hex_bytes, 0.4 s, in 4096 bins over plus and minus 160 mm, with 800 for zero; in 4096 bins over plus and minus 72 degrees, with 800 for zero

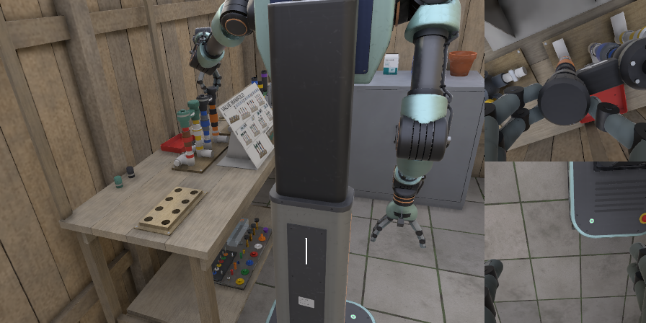R 449 766 914, 0 100 0, -93 0 37, 126, tips 0 -75 146, 12 74 147, -12 74 147. L -181 390 1608, 0 100 1, -73 0 -69, 39, tips 0 28 144, 12 -30 147, -12 -25 146. Base. Camera 1451, -3 43 90, 100 8 0

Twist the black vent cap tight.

8008008008008008000008008008008008008008008008007EF7FF803809807D0ECF3800800800800800800800800800800800800
